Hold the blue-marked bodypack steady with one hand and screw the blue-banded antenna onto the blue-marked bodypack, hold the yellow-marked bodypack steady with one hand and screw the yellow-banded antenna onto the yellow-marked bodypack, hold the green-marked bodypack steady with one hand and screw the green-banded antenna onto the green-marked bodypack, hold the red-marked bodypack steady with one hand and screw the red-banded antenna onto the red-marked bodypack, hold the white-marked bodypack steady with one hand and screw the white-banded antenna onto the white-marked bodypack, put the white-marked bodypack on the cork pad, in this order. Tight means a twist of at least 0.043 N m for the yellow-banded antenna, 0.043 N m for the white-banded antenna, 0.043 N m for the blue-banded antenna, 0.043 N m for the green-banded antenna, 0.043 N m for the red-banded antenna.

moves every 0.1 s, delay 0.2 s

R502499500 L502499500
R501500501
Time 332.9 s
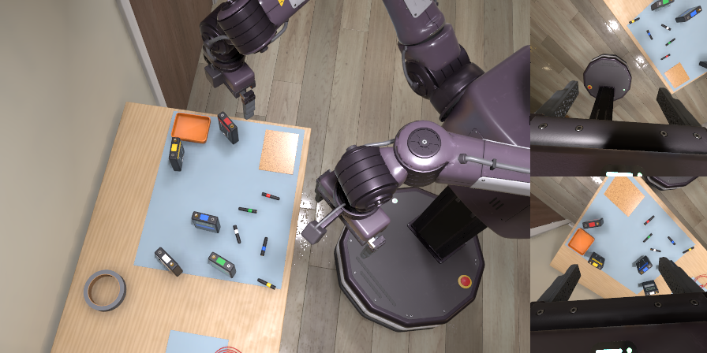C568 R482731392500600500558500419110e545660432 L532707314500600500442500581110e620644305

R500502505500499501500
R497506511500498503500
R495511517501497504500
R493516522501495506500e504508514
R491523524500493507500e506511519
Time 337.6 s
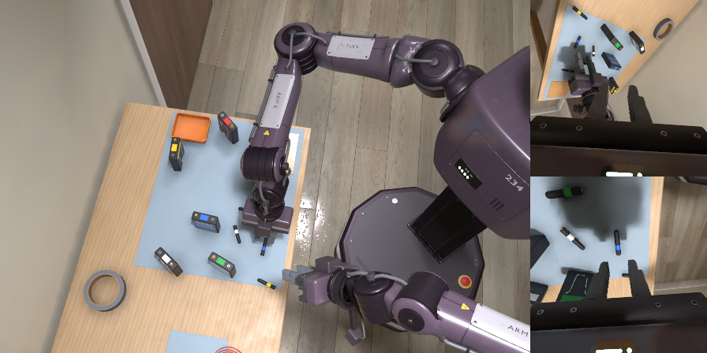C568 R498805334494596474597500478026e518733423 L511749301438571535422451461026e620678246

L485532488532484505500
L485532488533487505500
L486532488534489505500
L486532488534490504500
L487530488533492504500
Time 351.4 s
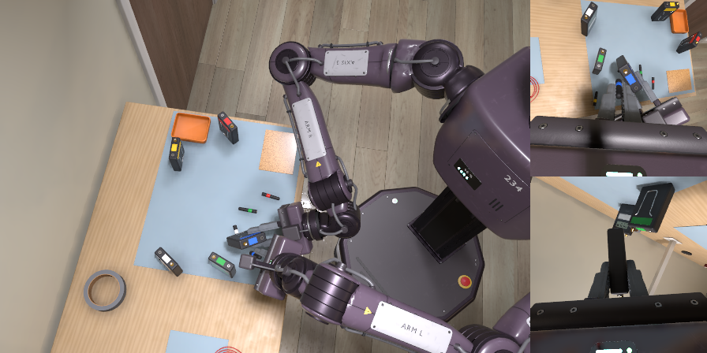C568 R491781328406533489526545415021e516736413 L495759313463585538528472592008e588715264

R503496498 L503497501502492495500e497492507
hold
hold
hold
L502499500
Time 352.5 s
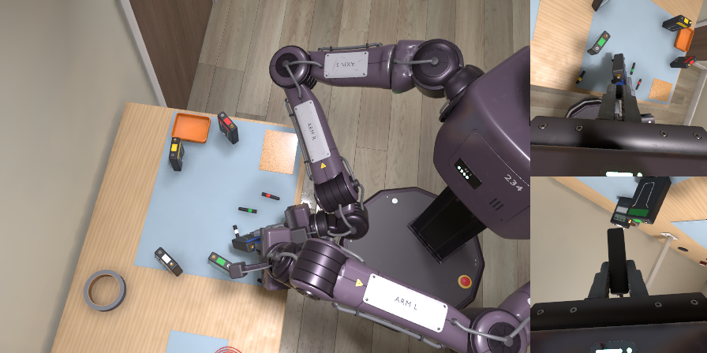C568 R494778326406532488526547416021e516738412 L496756315471589535496462593008e586705268

L498509504
L497508504e498498505
L498505503e498496505
R502498500 Le499498503
L502500500
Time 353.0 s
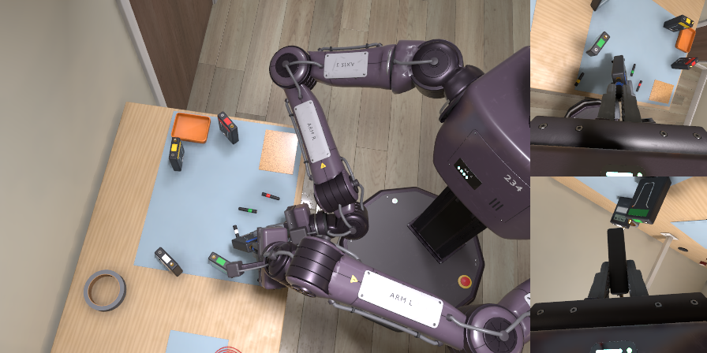C568 R494778326406532488526547416021e516738412 L494759316471589535496462593008e585705270

hold
hold
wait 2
Le501496500
L504501501e502495498
L505501501
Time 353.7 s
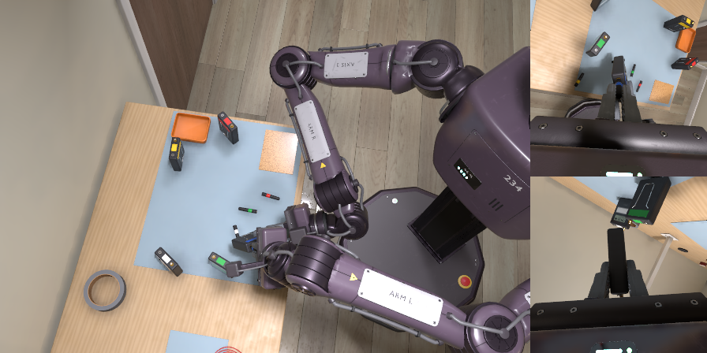C568 R494778326406532488527547416021e516738413 L494759316471589535496462593008e585704270

L505501501500500501500
L504502501500498504500
L505502501500497507500
L505501500500497508500
L504500500500497508500
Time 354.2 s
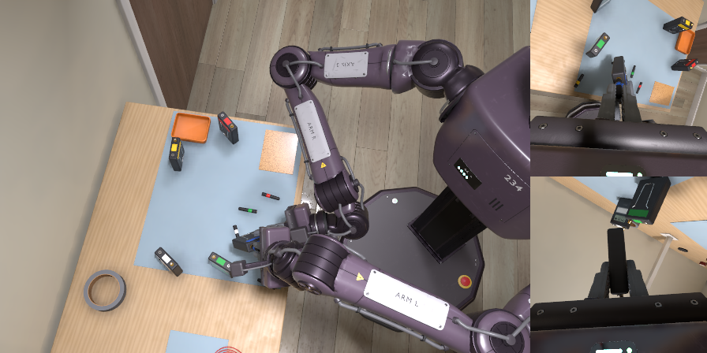C568 R494778326406532488527547416021e516738413 L495760317467588534496462593008e587704266

L501500501500498506500
L500501501498502503500
L500501501490519508500
L501501501481537515500
L502501500476544518500e501481502
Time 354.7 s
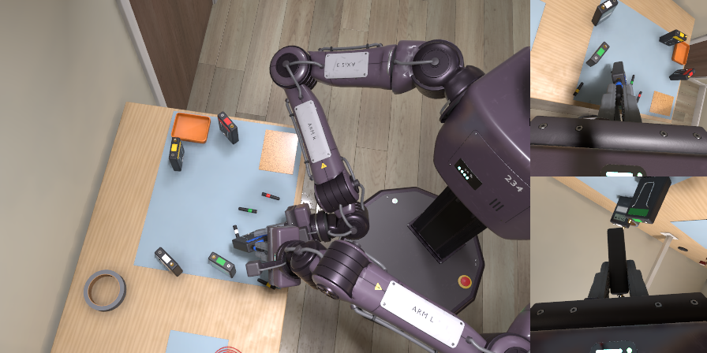C568 R494778326406532488526547416021e516738412 L496760317456584532498463593008e591708259

L502500500477542517500
L503499500485527510500
L503498500
L503497499
L504497499
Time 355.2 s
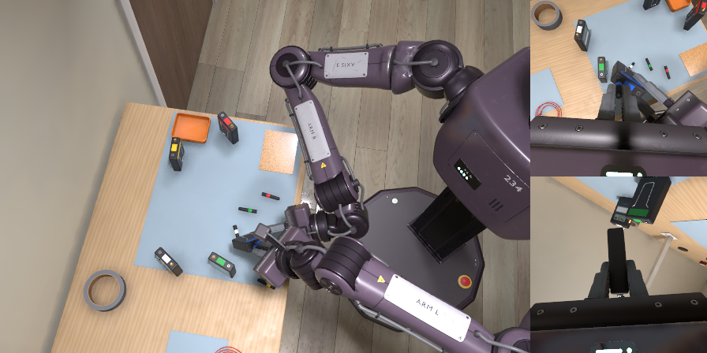C568 R494778326406532488527546416021e516738413 L495760317456583533563503578008e593700259

hold
hold
hold
L501500501489521508504
L500502501478542516500
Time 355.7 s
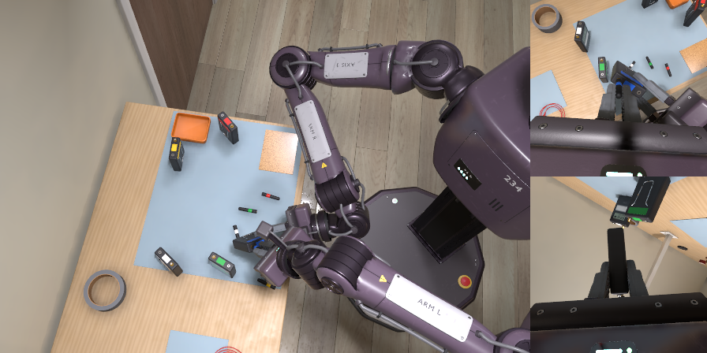C568 R494777326406531487527546415021e516738412 L496760317455583532563504577008e593700259

L501501501475548518500e499480508
L502500501474548518500
L502500501474548519500
L502500501475548519500
L502500500475548519500e501480510
